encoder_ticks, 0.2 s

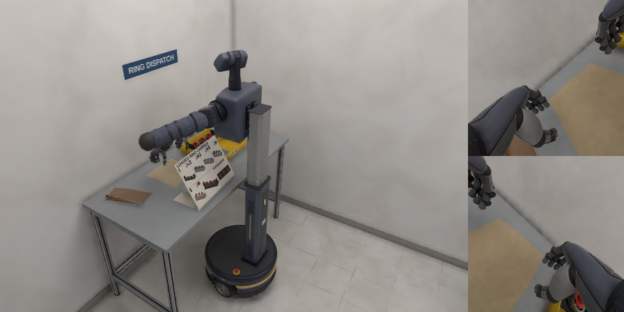R joints 59 21 -94 106 20 -80 87, 466 11 139, 0 0 -100, 99 11 -1, 45, tips 15 16 125, 21 77 126, 4 77 126, -13 77 122, -28 79 109. L joints 71 60 -110 119 20 -52 84, 465 225 140, 0 0 -100, -99 11 0, 45, tips 15 -17 124, 21 -77 125, 4 -77 126, -13 -77 122, -28 -80 109. Torso joints 884. Base. Camera -876 1487 1246, 46 -73 -51, -85 -53 0
2715,2282,973,3252,2281,1135,3038,45,15,16,125,21,77,126,4,77,126,-13,77,122,-28,79,109,2853,2727,801,3400,2278,1453,2998,45,15,-17,124,21,-77,125,4,-77,126,-13,-77,122,-28,-80,109,884,0,0,2048

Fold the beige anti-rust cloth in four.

2681,2274,947,3192,2236,1193,3051,45,15,17,125,21,77,126,4,77,126,-13,77,122,-28,80,109,2794,2690,798,3333,2210,1486,3042,45,15,-16,124,21,-77,125,4,-77,126,-13,-77,122,-28,-80,109,884,0,0,2048
